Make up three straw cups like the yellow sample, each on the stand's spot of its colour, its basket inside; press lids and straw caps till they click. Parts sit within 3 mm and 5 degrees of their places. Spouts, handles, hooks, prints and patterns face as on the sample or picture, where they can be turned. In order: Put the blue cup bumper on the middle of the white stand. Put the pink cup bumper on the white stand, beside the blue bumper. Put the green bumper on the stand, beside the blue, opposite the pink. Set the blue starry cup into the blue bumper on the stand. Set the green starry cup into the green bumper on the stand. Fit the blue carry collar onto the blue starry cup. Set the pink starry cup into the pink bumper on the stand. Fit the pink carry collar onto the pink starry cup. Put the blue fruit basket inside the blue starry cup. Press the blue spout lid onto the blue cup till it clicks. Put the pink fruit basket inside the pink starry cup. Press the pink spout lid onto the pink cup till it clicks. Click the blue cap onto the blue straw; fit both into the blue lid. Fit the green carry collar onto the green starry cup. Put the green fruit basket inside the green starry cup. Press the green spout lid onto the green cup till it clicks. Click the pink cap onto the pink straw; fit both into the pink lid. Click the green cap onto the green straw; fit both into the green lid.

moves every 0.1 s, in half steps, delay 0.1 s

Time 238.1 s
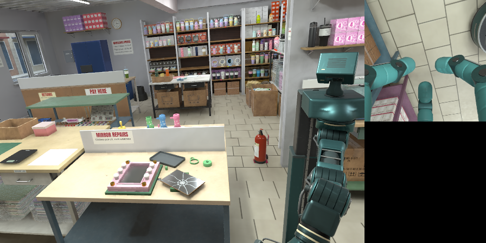C520 R550642333499600500579501561028t500477652i520511652m481511652e597614393

hold
hold
hold
hold
hold
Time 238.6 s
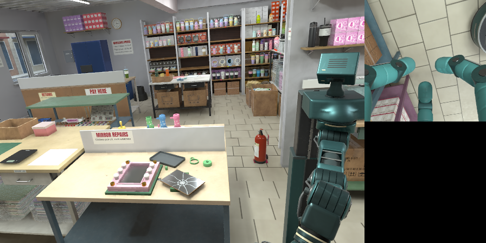C520 R549642331499600500580501561028t500477652i520511652m481511652e596614391

hold
hold
hold
hold
B502500498
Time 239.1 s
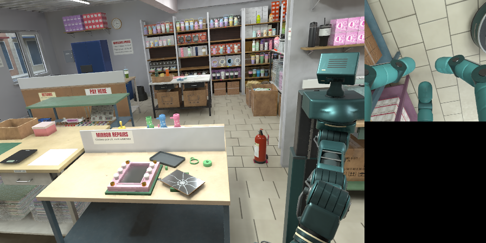C520 R548642332499600500580501560028t500477652i520511652m481511652e596614392

B506500493
B512500488
B517500483
B521500478
R497502499 B525499473
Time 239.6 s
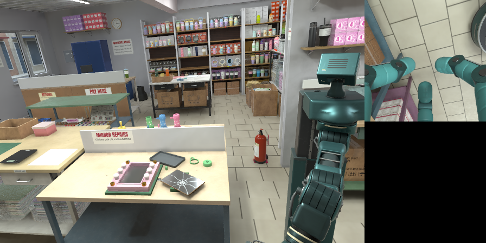C520 R542642331499600499582501558028t500477652i520511652m481511652e592614389

B530499468
B535499465
B539499461
B543498455
R497502499 B547498449
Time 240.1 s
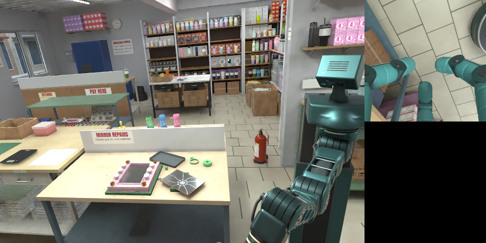C520 R519642330499600500588501548028t500477652i520511652m481511652e576614381

B551498446
B554497443
B557497438
B560496435
R498500501 B564496433
